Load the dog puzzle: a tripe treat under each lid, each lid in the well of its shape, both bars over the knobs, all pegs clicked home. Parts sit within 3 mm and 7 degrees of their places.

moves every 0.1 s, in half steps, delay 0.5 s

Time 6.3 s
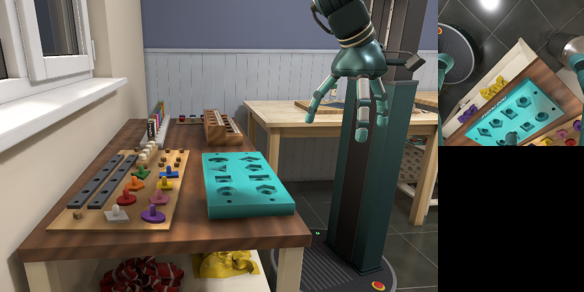C518 R567532395500600500406500466148t500416653i573542653m427542653e577463448

hold
R500500497500504500500t500506500i495497500m505497500
R501500493499512502500t500512500i490494500m510494500e500520506
R501500490497522500500t500511500i490494500m510494500
R499502492497532500500t500509500i491495500m509495500
R497502495496536502500t500506500i491495500m509495500
R496502499497536500500t500505500i491495500m509495500
R493500502497538500500t500505500i491495500m509495500
R492500506497538500500t500507500i491495500m509495500
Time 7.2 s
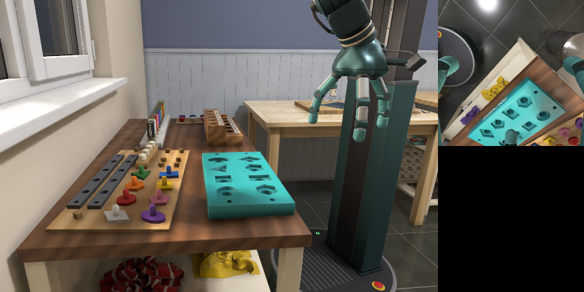C518 R567532394500600499403499475130t500426653i564537653m436537653e577467450

R490500512498538499500t500508500i491495500m509495500
R489500517498538499500t500508500i490494500m510494500
R486500520498536499500t500508500i490494500m510494500
R484500526498536499500t500508500i490494500m510494500
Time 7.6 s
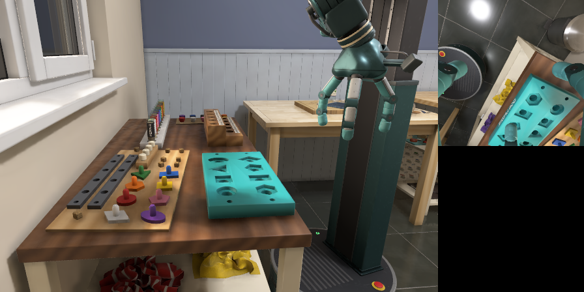C518 R566532393498600497400498502110t500434653i553531653m447531653e577479454

R481498529500538500500t500508500i490494500m510494500
R481500531500538500500t500509500i489494500m511494500
R479500534500538500500t500512500i489494500m511494500
R478500539500536500500t500512500i489493500m511493500
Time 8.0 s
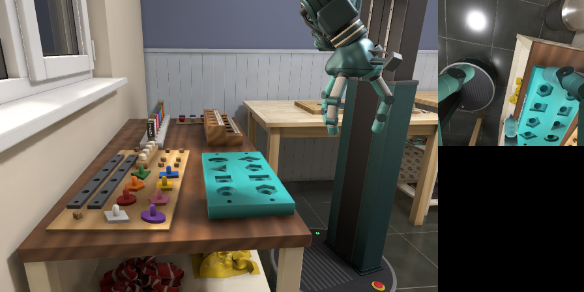C518 R565532396498600497404499527089t500442653i544525653m456525653e578486459

R475500545498536499500t500513500i490494500m510494500
R474500546498536499500t500513499i494497499m506497499
R473498551500538500500t500513499i496498499m503498499
R472498555501538498500t500506498i491495497m509495497
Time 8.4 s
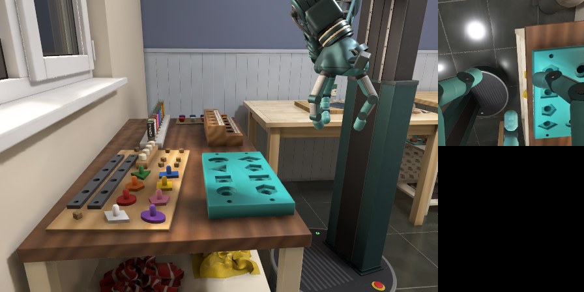C518 R560532403498600497417500556059t500455653i530517653m470517653e578497468

R470500558501536498500t500515493i477487488m523487488
R470502561501536498500t500503501i501501501m499500501
R469502565501538498500t500507498i494497497m506497497
R468500570501538498500t500495504i512507506m488507506
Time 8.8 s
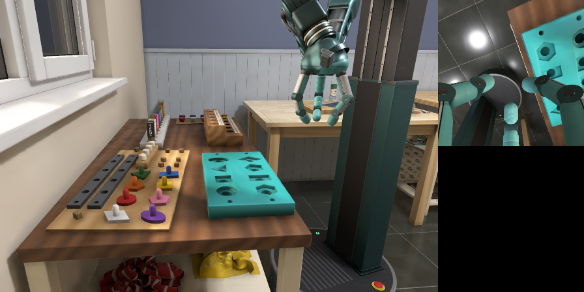C518 R554532413497600496436501577035t500471652i521512652m479512652e578505477

R467500574500536500500t500497502
R467500577501536498500
R464500580501538498500
R463500584503538500500i502501500m498501500
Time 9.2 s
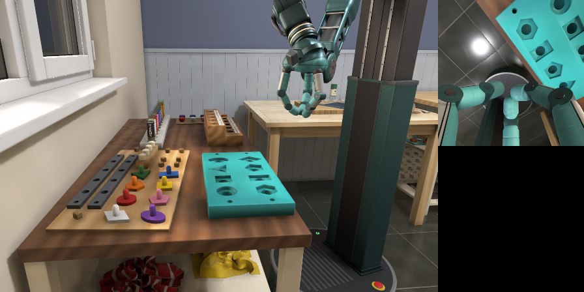C518 R549532424498600497457502590013t500480650i511506649m489506649e577510484

R465500588503536500500
R465500591501536498500
R466500594501538498500
R463502597501538498500
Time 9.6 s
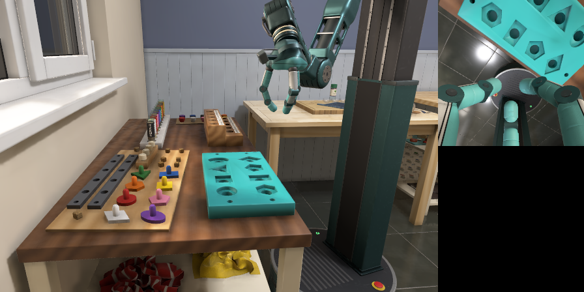C518 R542532441499600498483502599028t500477652i519511653m481511653e578515493

R465502598503536500500
R466502599503536500500
R470500592501532498500
R476500579501526498500
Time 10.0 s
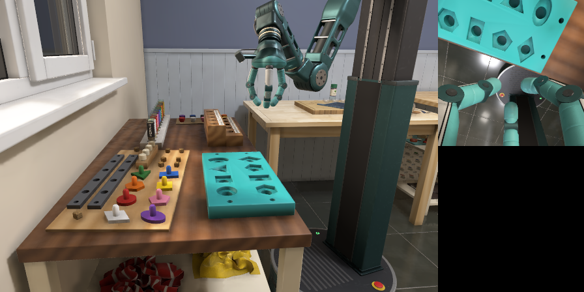C518 R533532463499600499515502599030t500477653i520512652m480512652e578519506

R482500558503520500500
R488500537503512500500
R495500519502506501500
R498500506500502500500
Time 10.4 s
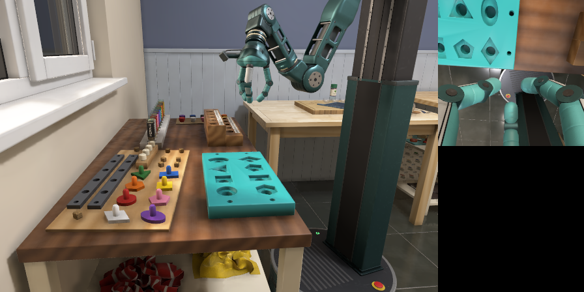C518 R526532484500600499541501591030t500477653i520512652m480512652e578521515

hold
hold
hold
B500500503
